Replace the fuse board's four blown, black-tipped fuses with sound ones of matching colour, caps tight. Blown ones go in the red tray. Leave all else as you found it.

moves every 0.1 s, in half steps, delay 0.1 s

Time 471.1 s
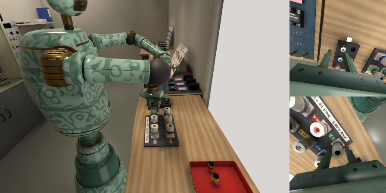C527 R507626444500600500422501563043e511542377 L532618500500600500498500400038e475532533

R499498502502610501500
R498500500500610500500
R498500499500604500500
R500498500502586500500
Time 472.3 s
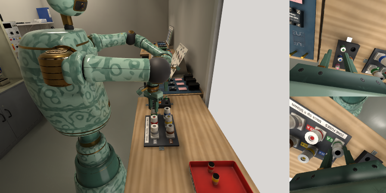C527 R507625444500600500425500566033e511542377 L532618500500600500498500400038e475532533

R500498498500392498500
R500498498498392499500
R498498499498392499500
R498498499500390498500
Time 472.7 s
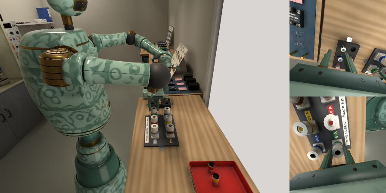C527 R507625444500600500401500489033e510546376 L532618500500600500498500400038e475532533

R498498499500390498500
R498498499500390498500
R498498499500392498500
R498498499500392498500
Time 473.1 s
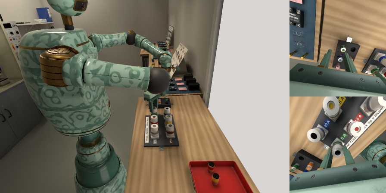C527 R507625444499600500451500413033e510551374 L532618500500600500498500400038e475532533

R498498499500390498500
R498498499500390498500
R498498499500390500500
R498498499500392500500
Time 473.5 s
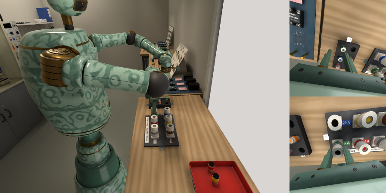C527 R507625444500600500522500402033e509553374 L532618500500600500498500400038e475532533

R498498499500396500500
R498498499500414500500
R497498497500438500500
R498496499500466500500
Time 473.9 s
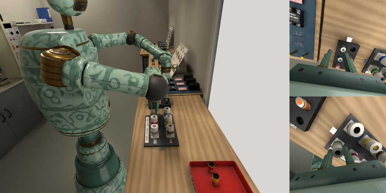C527 R507625444500600500580500440033e508556373 L532618500500600500498500400038e475532533

R500494498
hold
hold
hold
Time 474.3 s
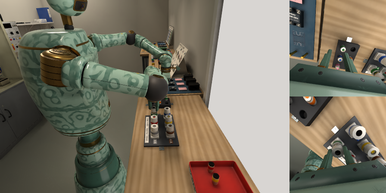C527 R507624444500600500586500448033e508556373 L532618500500600500498500400038e475532533

R498498500
R498494500
R498476499
R503456495
R530456481500502500500
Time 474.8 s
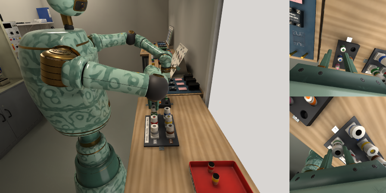C527 R507621444500600500586500448033e509553372 L532618500500600500498500400038e475532533

R557468462500506500500
R576482447500508500500
R583494441500506500500
R585498441500506500500
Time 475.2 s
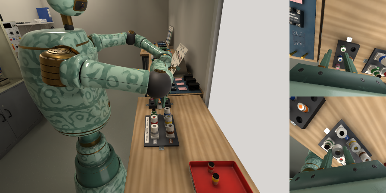C527 R518615436500600500584500445033e510550365 L532618500500600500498500400038e475532533

R585500443500508500500
R585504443500508500500
R581514444500506498500
R564542456500506498500
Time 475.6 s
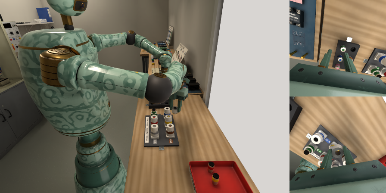C527 R540616422499600500580501440033e509551357 L532618500500600500498500400038e475532533

R544572469
R523584484
R507580496
R499562502
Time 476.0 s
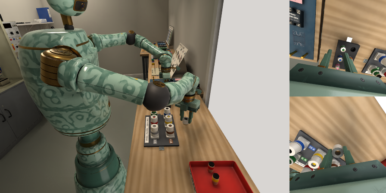C527 R548631416499600500579501439033e506560360 L532618500500600500498500400038e475532533

R497540503
R499518502
R498506500
hold
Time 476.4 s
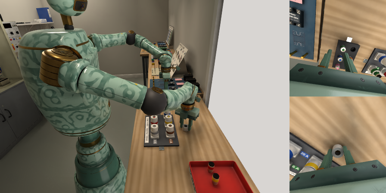C527 R548638416500600500579500439033e505563361 L532618500500600500498500400038e475532533

hold
R498502500500502500513 L499514488
R498498500 L501528477
R498474500e506480492 L500534475
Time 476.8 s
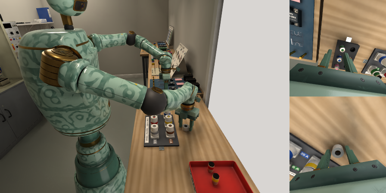C527 R548639416500600500579500438046e505563361 L532621498500600500498500400038e476532532

R498446500 L499534480
R491424504 L499534486
R480416513 L501534494500500500496
R459432526 L500530498
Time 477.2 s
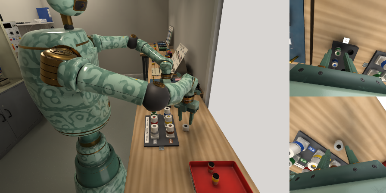C527 R547626417500600500578500438046e507557358 L532628495500600500498500400036e478537528

R436458542 L498526499
R424480551 L498514500500500498500
R420494554
R418498554500498500500
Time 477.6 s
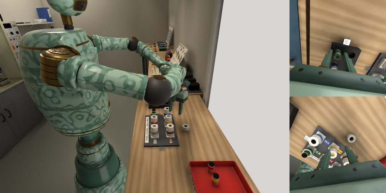C527 R533618426500600500578500438046e509552358 L532633494500600500498500400034e478541527

R418500554
R418502554
R420506552
R436520542
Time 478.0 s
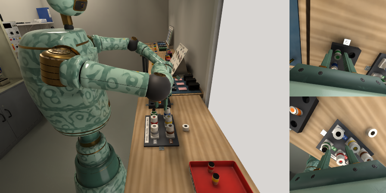C527 R515618438501600500579500439046e509552366 L532633494500600500498500400034e478541527

R454536531500500502488
R475542516
R493538504500500500500
R498522500
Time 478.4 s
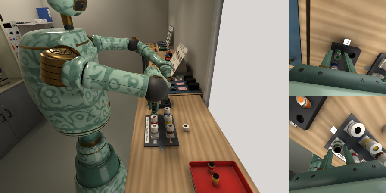C527 R507626444500600500579500438034e508557373 L532633494500600500498500400034e478541527

hold
R500500500
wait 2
R500498498
hold
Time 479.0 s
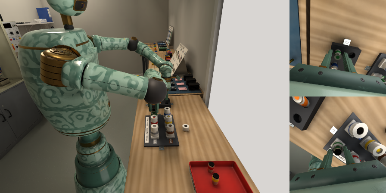C527 R507628444500600500579500439034e507559373 L532633494500600500498500400034e478541527

hold
hold
R500500500500500500466 L500498500500500500466
hold
hold
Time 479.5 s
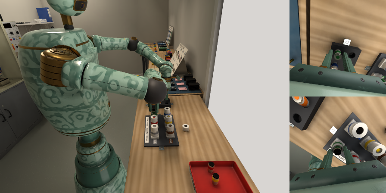C527 R507628444500600500579500439020e507559373 L532633495500600500498500400020e478541527

hold
R498484500 L498486499
R498460500 L498464499
R502440491 L497440497
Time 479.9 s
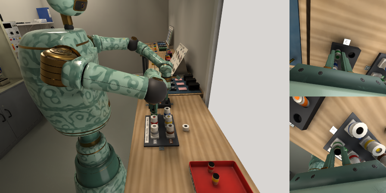C527 R507627444500600500579500439020e507558373 L532632494500600500498500400020e478540527

R505430478500502500500 L496424491
R514440456500506500500 L486424475
R526464426500510500500 L474436449
R536484407498510500500 L467456428
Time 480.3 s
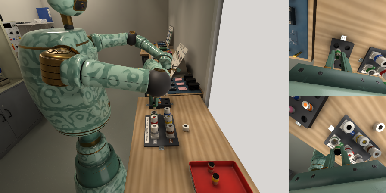C527 R509613439501600501578500437020e510549367 L530617492501600500498500400020e477531530

R538494401499510502500 L461478415
R536498401500512500500 L459494411
R534500401500512500500 L457500412
R536500401498512500500 L457500412
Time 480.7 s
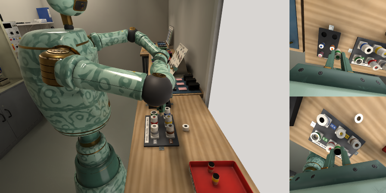C527 R516611418500600501572500430020e507547346 L522611474500600500498500400020e480526525

R536500401498512500500 L457498412
R537500403500512500500 L457504414
R537498403500512500500 L459514415
R534498401500512498500 L468524434500500500500
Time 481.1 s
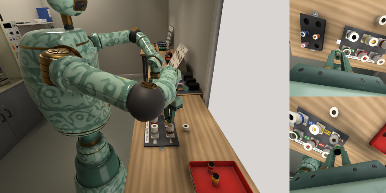C527 R525611393500600501564501423020e497545325 L512612452500600500498500400020e486528511

R534500401498512499500 L481534461
R537500403498512500500 L492532485
R537498405500512500500
R535498403500510500500e467486463 L500502500
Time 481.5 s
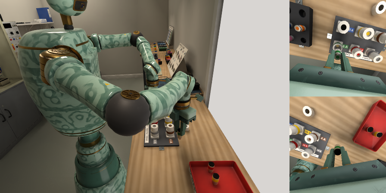C527 R534612371500600500557500418020e488544314 L508618444500600500498500400020e487532507

R535498403500510500500
R537502403500512500500
R535506405500512500500
R529514421500510498500
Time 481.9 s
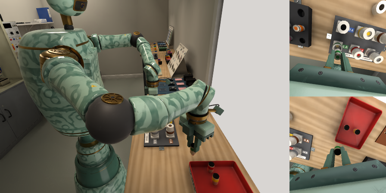C527 R541612349499600501550501413020e483542309 L508618444500600500498500400020e487532507

R519528448498506499500
R509526475
R503512493
hold
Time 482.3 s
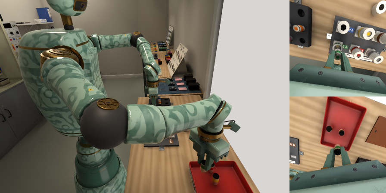C527 R545617339500600500546500411020e482544308 L508618444500600500498500400020e487532507

hold
hold
hold
R499500502500502500500
hold
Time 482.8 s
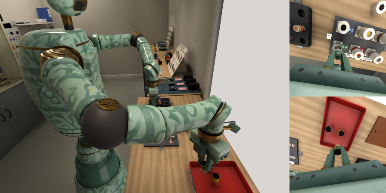C527 R545617339500600500546500411020e482544309 L508618444500600500498500400020e487532507

hold
hold
R500522500 L499514502
R500546500 L499530502
R500556500 L500534500
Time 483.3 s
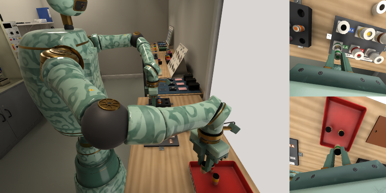C527 R545619339500600500546500411020e483545309 L508620445500600500498500400020e487533507

R500554500 L500530500
R498542500 L500524500
R498528500 L498520500
R498512500 L498510500
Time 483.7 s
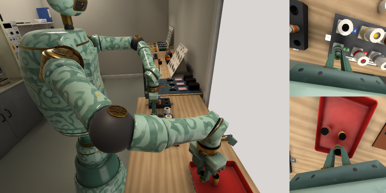C527 R545631339500600500546500411020e484550311 L508627445500600500498500400020e487537505

R500502500
hold
hold
R498498500500500500514 L500498500500500500519
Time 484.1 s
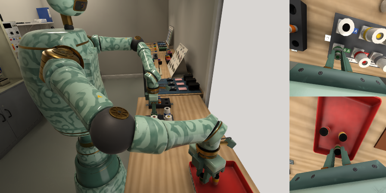C527 R545633339500600500546500411020e484551312 L508628445500600500498500400020e487538505

R498492500 L500494500
R499470502 L499474502
R500448508500498500500e496476491 L500454510
R501444539500492500500e509476502 L506456544
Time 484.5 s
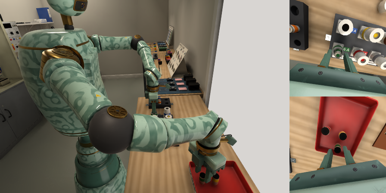C527 R545626340500600500546500411034e484548310 L508623445500600500498500400039e487535507

R501456574500488500520e523486517 L512470577
R502476596500486500500e534498531 L516486595
R502490602500484500500 L519496598
R501498600500484500500 L519498596
